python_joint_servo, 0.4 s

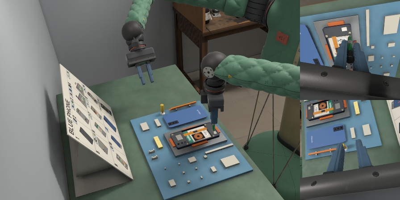R joints 107 59 -104 110 -58 48 -34, 765 -188 158, 19 68 -71, 96 -26 0, 24. L joints 107 41 -100 114 101 -85 -145, 688 108 114, 0 0 -100, 60 80 0, 12. Torso joints 540. Camera 1265 716 829, -39 -70 -60, -83 55 -10
right.servo_j([1.875, 1.030, -1.814, 1.927, -1.019, 0.835, -0.595])
right.gripper.move(0.024)
left.servo_j([1.866, 0.717, -1.754, 1.994, 1.767, -1.490, -2.533])
left.gripper.move(0.012)
torso.move(0.540)

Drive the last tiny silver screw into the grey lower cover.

right.servo_j([1.877, 1.031, -1.813, 1.927, -1.019, 0.836, -0.595])
left.servo_j([1.885, 0.714, -1.765, 1.992, 1.782, -1.488, -2.475])
left.gripper.move(0.000)
torso.move(0.539)
